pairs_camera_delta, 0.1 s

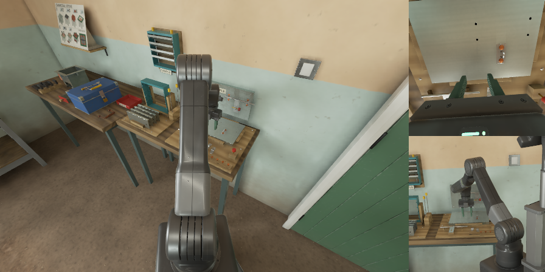R 42 -61 991, 1 74 68, 85 35 -39, 48. Base. Camera 698, 0 -74 -68

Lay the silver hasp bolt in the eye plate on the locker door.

position x=-53 y=+8 z=-9 rotation rx=+0.0 ry=-0.1 rz=+0.1 | base forward=+0 left=+0 turn_left=+0.0
